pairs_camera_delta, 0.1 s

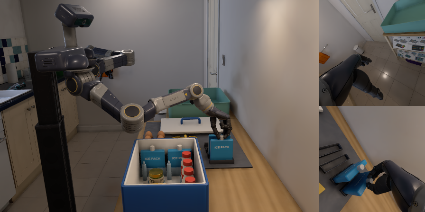R 277 133 1257, 10 99 0, 97 -10 21, 10, tips 15 33 125, 24 58 125, 6 58 126, -10 40 64, -21 39 58. L -389 -199 2059, 4 96 26, -58 24 -78, 96, tips 15 12 123, 21 -106 124, 4 -106 125, -13 -107 122, -28 -104 102. Base. Camera 612, -4 -96 -27

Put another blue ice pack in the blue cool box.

R: position x=+0 y=-4 z=-2 grip=-10 thumb thumb_x=+2 thumb_y=+15 thumb_z=-5 index index_x=-1 index_y=-5 index_z=-2 middle middle_x=-1 middle_y=-8 middle_z=-3 ring ring_x=+0 ring_y=+0 ring_z=-3 little little_x=+0 little_y=+0 little_z=-1 | L: position x=+0 y=+0 z=+0 | base forward=+0 left=+0 turn_left=+0.0
